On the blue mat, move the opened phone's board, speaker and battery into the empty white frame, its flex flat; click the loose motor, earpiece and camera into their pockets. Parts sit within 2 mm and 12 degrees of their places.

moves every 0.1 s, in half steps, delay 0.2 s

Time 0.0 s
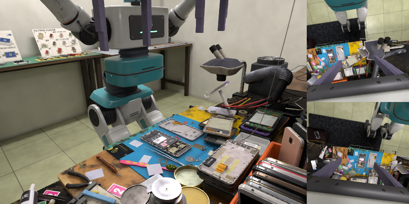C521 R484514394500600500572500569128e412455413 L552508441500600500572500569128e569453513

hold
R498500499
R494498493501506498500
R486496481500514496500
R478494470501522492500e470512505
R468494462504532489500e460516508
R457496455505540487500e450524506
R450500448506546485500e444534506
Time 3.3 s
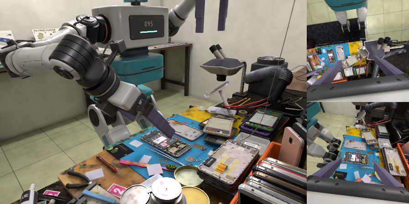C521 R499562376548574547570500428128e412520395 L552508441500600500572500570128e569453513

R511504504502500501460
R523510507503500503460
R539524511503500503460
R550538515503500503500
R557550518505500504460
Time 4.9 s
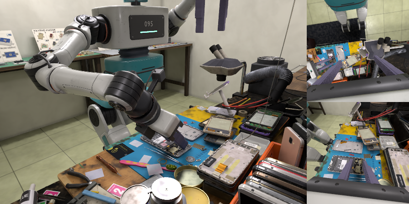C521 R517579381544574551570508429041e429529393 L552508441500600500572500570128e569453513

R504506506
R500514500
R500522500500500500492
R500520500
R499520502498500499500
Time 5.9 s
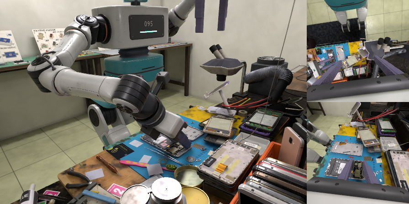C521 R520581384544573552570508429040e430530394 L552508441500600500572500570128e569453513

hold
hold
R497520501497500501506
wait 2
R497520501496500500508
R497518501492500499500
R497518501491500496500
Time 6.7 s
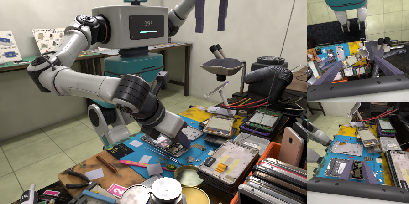C521 R520580384545573552570507429036e430530394 L552508441500600500572500570128e569453513

R497518501493498495508
R497516501493498495500
R497514501491500496500
R497512501490500494500
R497510501
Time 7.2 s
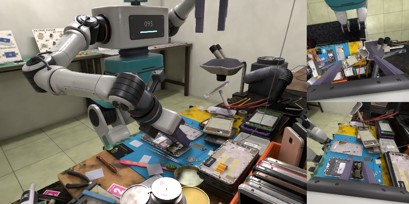C521 R520580384548574548570500429035e426530394 L552508441500600500572500570128e569453513

R498510499499500502500
R500508500505500509508
R500506500505500509500
hold
R497506501499500502508
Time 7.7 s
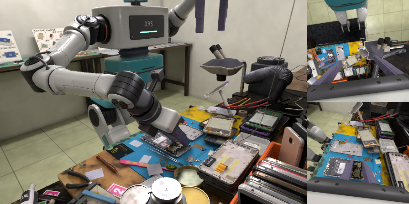C521 R520580384548574547570500429034e425530394 L552508441500600500572500570128e569453513

hold
hold
R497502501
R500500500
R500498500500498500508
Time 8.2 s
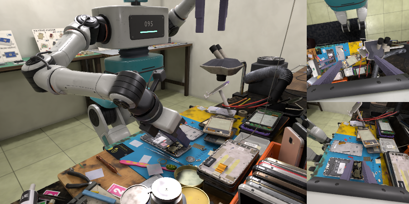C521 R520580384547574547570501429033e426530394 L552508441500600500572500570128e569453513

R500494500
R500488500
R500484500
R500490500
R500496500
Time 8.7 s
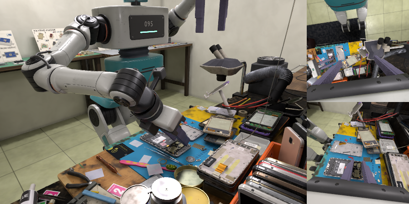C521 R520578384547574548571501429031e426529394 L552508441500600500572500570128e569453513

hold
hold
R500500500500500500510
hold
hold
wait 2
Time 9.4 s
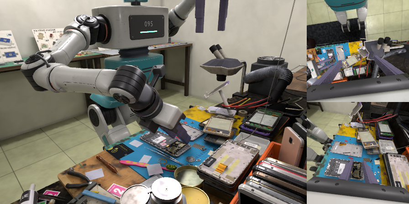C521 R520577384547574548571501429041e426529394 L552508441500600500572500570128e569453513

R494496493503502503500
R489492489506502507500
R487502489508500507500
R487514489506500507500
R492514493503500503500
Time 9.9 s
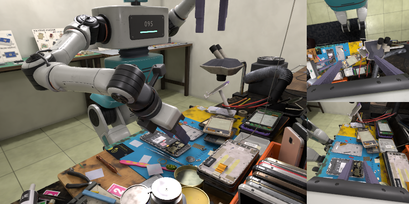C521 R518576383545574549570505429041e427528394 L552508441500600500572500570128e569453513

hold
R500502500
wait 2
R498506499498500499500
R496512500497500497500
R496516500
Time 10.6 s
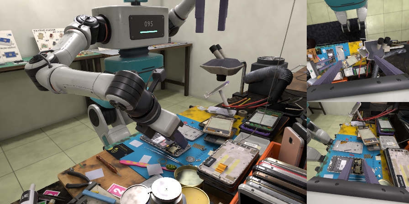C521 R517579381543574551570508429041e429529393 L552508441500600500572500570128e569453513

R497518501500500500493
R497518501
R497514503
hold
hold
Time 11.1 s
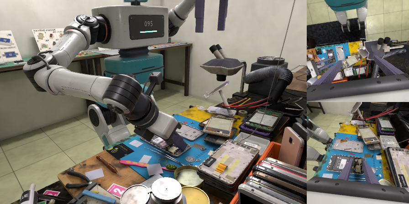C521 R516580381545574550570506429041e427529394 L552508441500600500572500569128e569453513

R497514501
R500514500
hold
hold
R497514501496500499500
R497514501494500498500
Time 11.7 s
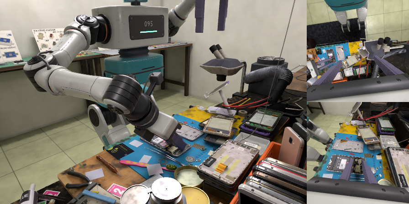C521 R516580381545574551570506429036e427530394 L552508441500600500572500570128e569453513

R497512501494500498500
R499512502493498497500
R499510502493498495500
R497510501493500495500
R497510501491500494500
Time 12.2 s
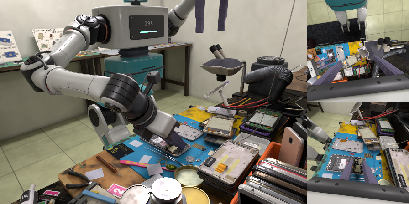C521 R516580382547574548570502429036e425530394 L552508441500600500572500570128e569453513

R497508501493500495500
R500508500501498503500
R500508500507498509500
R500506500505500509500
hold
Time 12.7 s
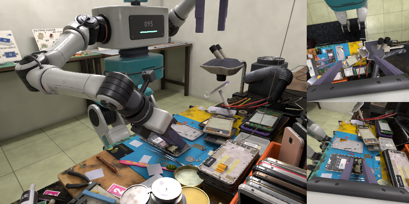C521 R516580382550574546570497429035e422530395 L552508441500600500572500570128e569453513

hold
hold
hold
R497506501500500500496
hold
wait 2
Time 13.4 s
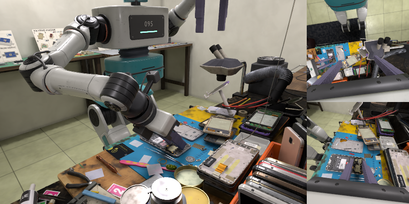C521 R516580381547574547570501429035e424529394 L552508441500600500572500570128e569453513

hold
R500506500
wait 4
R500502500
R501500498
R501498498
R501496498
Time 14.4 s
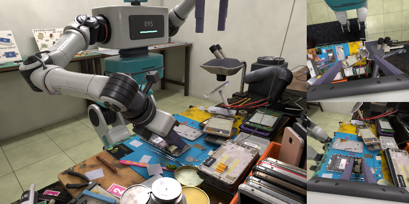C521 R516580382547574548570501429033e424530394 L552508441500600500572500570128e569453513

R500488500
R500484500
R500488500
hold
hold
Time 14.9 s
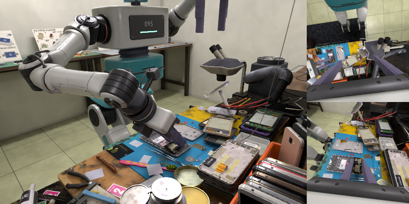C521 R516578381547574547570501429033e424529394 L552508441500600500572500570128e569453513

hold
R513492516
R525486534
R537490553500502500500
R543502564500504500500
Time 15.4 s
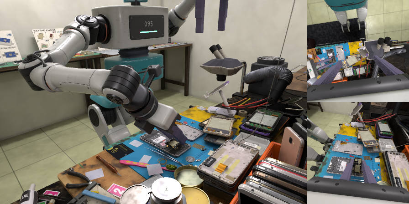C521 R518576384547574547570501429033e424529394 L552508441500600500572500570128e569453513

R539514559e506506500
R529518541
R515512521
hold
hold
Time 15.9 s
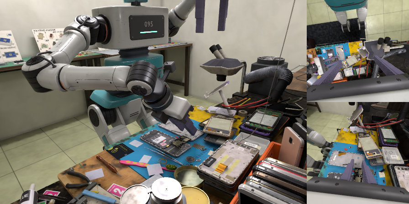C521 R528578397548575546569501427031e426530394 L552508441500600500572500570128e569453513

R500500500500500500510
R500496500
R499492497
R488492482
R476496467500502500500
R471500459
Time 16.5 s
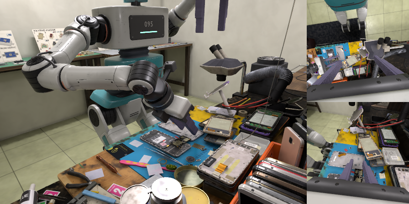C521 R528577397548574546569501428041e426530394 L552508441500600500572500570128e569453513

R472504461499502497500
R484504476
hold
hold
R500500500
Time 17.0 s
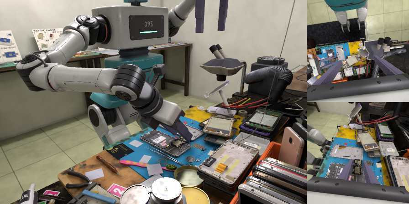C521 R522578388550574545568500426041e422529394 L552508441500600500572500570128e569453513

R498500499
R498506499499500502500
R500510500
R500512500
R500510500500498500500
R500506500
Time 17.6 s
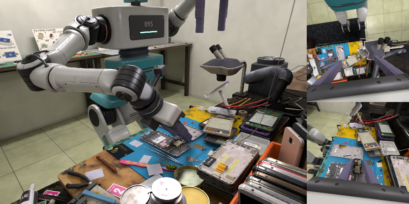C521 R521579388549575545568500427041e423529394 L552508441500600500572500570128e569453513

hold
hold
R500500500500500500490
hold
hold
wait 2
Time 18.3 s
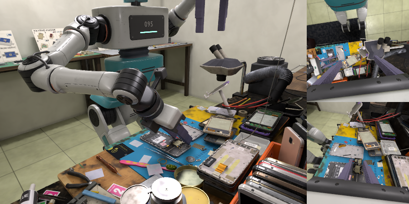C521 R521580388549575546568500427040e423530395 L552508441500600500572500570128e569453513

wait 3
R500498500
R500494500
R500492500
R500490500
R500492500
hold
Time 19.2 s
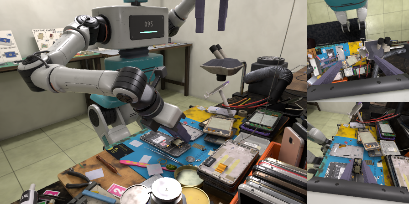C521 R521579388549575546568500427033e423529394 L552508441500600500572500570128e569453513

hold
hold
R514490519
R527484536499502502500
R532498545
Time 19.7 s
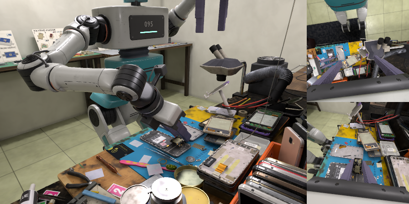C521 R522578389549575546568500427033e423529394 L552508441500600500572500570128e569453513

R529514541
R518514526
R507506509
hold
hold
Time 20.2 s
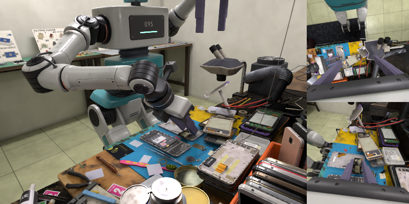C521 R529578398548575545568500426033e426530394 L552508441500600500572500570128e569453513

R511500511
R520500521
R517502517
hold
R500504500
